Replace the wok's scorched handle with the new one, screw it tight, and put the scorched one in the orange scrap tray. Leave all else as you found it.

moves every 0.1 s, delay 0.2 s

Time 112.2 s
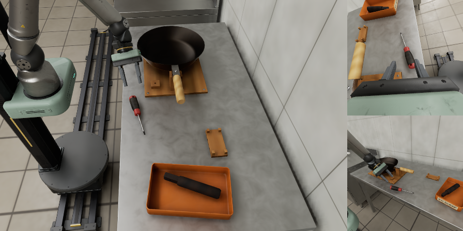C550 R460678438522572435403510478050e396564458

R499505498499498502500
hold
hold
hold
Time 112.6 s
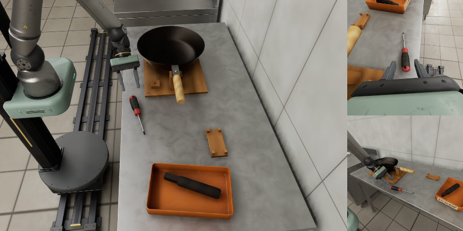C550 R459681437523570433405500468050e398565458

R502510495
R504520491500499500500
R505527488
R504529487
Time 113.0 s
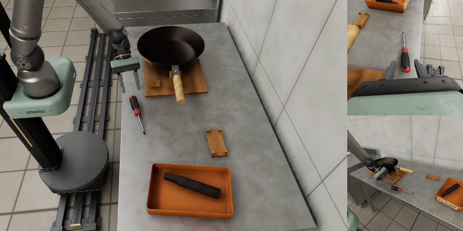C550 R460684435523571433405500468050e400566458

R504526489501499500500
R503519491
R501511495
R501505498
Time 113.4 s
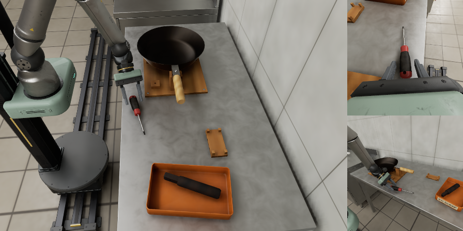C550 R462697430524571434406500466050e412573457

hold
hold
hold
R500500500500500500460
R500500500500500500460
